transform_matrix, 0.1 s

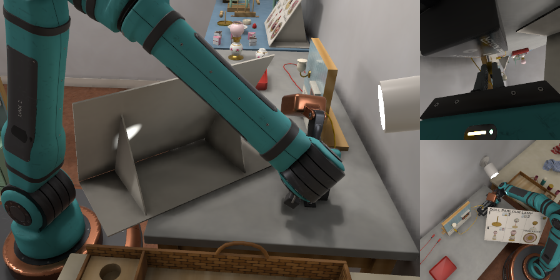R 725 5 69, 19 88 -43, -98 21 0, 11. Camera 551 -657 515, -6 84 -54, 100 7 0
matrix: -0.090 -0.978 0.187 0.725 -0.420 0.208 0.884 0.005 -0.903 0.001 -0.429 0.069; gripper: 0.011

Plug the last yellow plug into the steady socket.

matrix: -0.091 -0.978 0.187 0.725 -0.420 0.208 0.884 0.005 -0.903 0.002 -0.429 0.062; gripper: 0.000
